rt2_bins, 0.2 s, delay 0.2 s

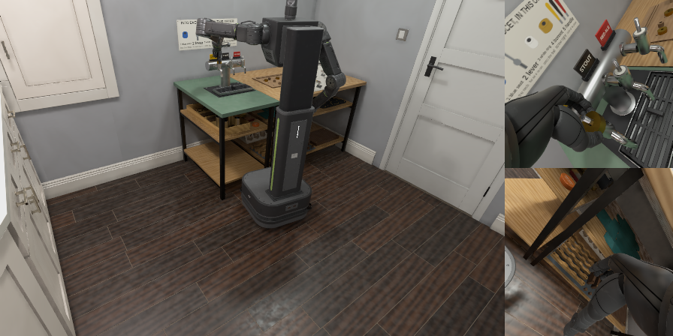R 164 -298 601, -7 -19 -98, 99 13 -10, 81, tips 13 -10 103, 18 89 104, 3 90 105, -11 90 102, -24 88 86. L 619 205 992, -2 0 -100, -95 31 2, 28, tips 13 -19 104, 20 -60 105, 5 -60 105, -8 -33 50, -18 -33 45. Base. Camera -1464 990 1515, 74 -39 -55, -44 -90 5

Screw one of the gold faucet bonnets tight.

0 128 128 128 128 128 128 0 128 128 128 128 128 128 128 128 128 128 128 128 128 128 128 128 128 128 127 127 56 212 128 128 128 128 128 128 128 128 128 128 127 127 128 127 127 128 128 128
